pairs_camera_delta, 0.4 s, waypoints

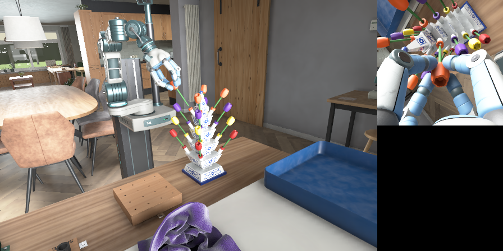R -63 -174 969, 56 81 18, -44 11 89, 21, tips 0 -19 157, 19 0 157, 0 21 157, -21 0 157. Base. Camera 1306, -5 -94 -32

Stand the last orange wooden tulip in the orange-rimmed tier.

position x=+18 y=+26 z=+5 rotation rx=+0.5 ry=-0.2 rz=-0.3 grip=-15 thumb thumb_x=+0 thumb_y=+16 thumb_z=-8 index index_x=-27 index_y=+1 index_z=-16 middle middle_x=+0 middle_y=-25 middle_z=-14 ring ring_x=+27 ring_y=+1 ring_z=-16 | base forward=+0 left=+0 turn_left=+0.0
